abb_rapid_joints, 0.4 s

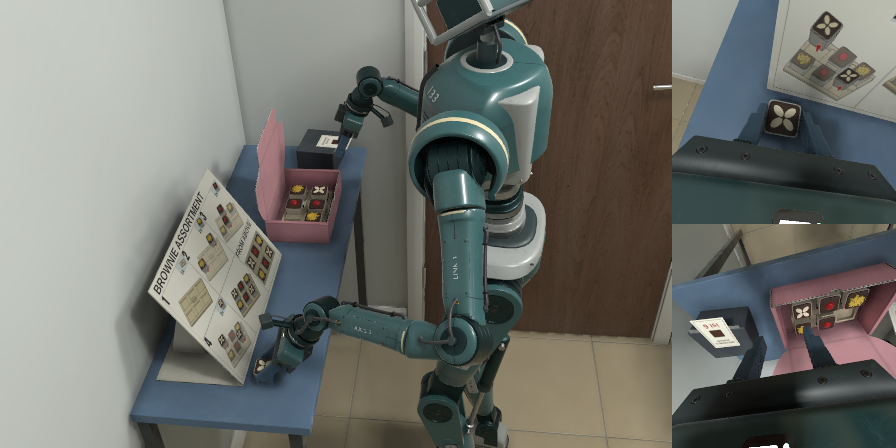R joints 5 26 -5 125 27 -101 11, 422 -265 155, 40 6 -92, -15 99 0, 52. L joints -19 46 -6 108 16 -46 -141, 413 399 31, 63 12 -76, 17 -98 -1, 45. Torso joints 493. Base. Camera -104 1393 1273, 25 -74 -62, -96 -27 -6
T_ROB_R: MoveAbsJ [5.4,25.8,-4.5,124.9,26.6,-101.0,10.9], vmax, fine, tool0;
T_ROB_R: g_MoveTo 52.0;
T_ROB_L: MoveAbsJ [-19.3,45.6,-5.7,108.4,15.8,-46.3,-141.4], vmax, fine, tool0;
T_ROB_L: g_MoveTo 45.4;
Set_torso [493.0];
Set_base [0.0,0.0,0.0];

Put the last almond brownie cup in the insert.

T_ROB_L: MoveAbsJ [-19.2,45.5,-5.8,108.5,15.7,-46.5,-141.3], vmax, fine, tool0;
T_ROB_L: g_MoveTo 39.1;
Set_base [0.2,0.0,0.0];
